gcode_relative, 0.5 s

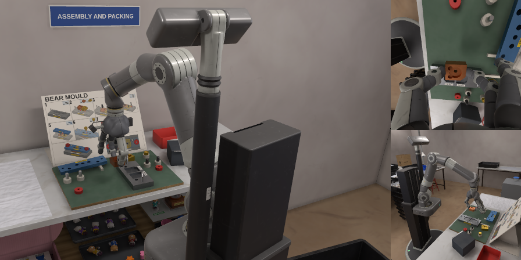R 556 7 117, -1 -1 -100, 99 -16 -1, 41, tips 0 -34 176, 30 96 176, 0 31 178, -30 96 176. Base. Camera -639 729 812, 67 -63 -38, -66 -75 6

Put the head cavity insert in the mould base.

G91 G1 X-13.6 Y-27.8 Z-7.6 A-0.2 B-1.0 C-42.9 S26.9
